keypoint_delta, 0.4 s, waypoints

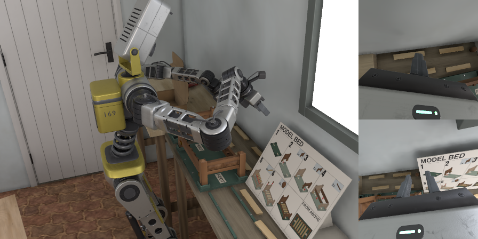R 287 617 1295, 60 77 23, 36 0 -93, 36. L 232 786 1702, 64 77 -5, -7 0 -100, 0. Base. Camera 933, -3 44 90, 100 6 0

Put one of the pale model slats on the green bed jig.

R500500500 L521620517516488521511488521 B500500500
